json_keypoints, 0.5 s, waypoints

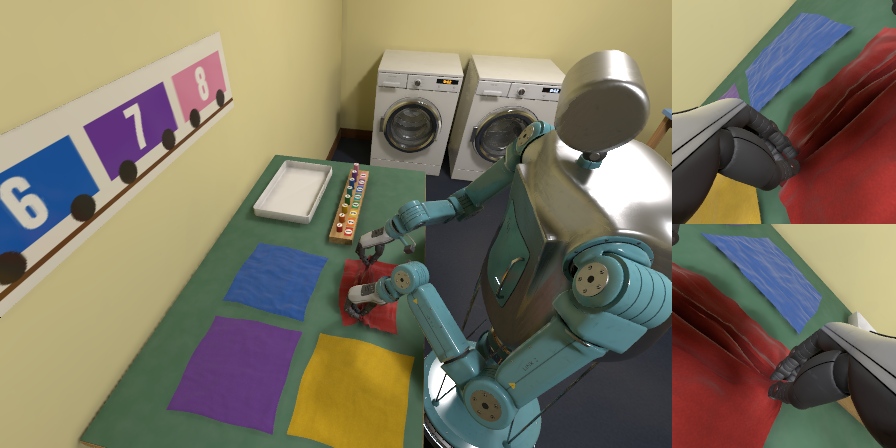R 471 -90 27, 0 0 -100, 100 0 0, 0, tips 15 43 124, 21 56 126, 4 60 124. L 471 104 24, 0 0 -100, -100 -1 0, 0, tips 17 -43 123, 21 -57 124, 4 -56 124. Base. Camera 435 641 818, 15 -74 -66, -98 -20 1
{"right": {"points": [470.8, -89.7, 147.3, 460.9, -89.7, 27.3, 480.9, -89.7, 27.3], "thumb": [15.1, 43.1, 124.2], "index": [21.3, 56.1, 125.6], "middle": [4.0, 60.0, 124.5]}, "left": {"points": [470.4, 103.7, 144.5, 460.8, 103.8, 24.4, 480.8, 104.0, 24.5], "thumb": [16.7, -42.7, 122.6], "index": [21.3, -56.7, 124.4], "middle": [4.2, -55.5, 124.3]}, "base": [0.0, 0.0, 0.000]}

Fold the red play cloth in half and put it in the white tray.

{"right": {"points": [471.4, -88.9, 172.4, 461.5, -88.8, 52.4, 481.5, -88.8, 52.4], "thumb": [16.4, 56.4, 119.1], "index": [20.4, 45.7, 121.7], "middle": [4.1, 58.0, 123.5]}, "left": {"points": [470.8, 103.7, 169.9, 461.1, 103.9, 49.9, 481.1, 104.0, 49.9], "thumb": [16.7, -49.4, 120.4], "index": [20.3, -49.7, 122.4], "middle": [4.2, -52.2, 123.1]}, "base": [0.0, -0.2, 0.000]}
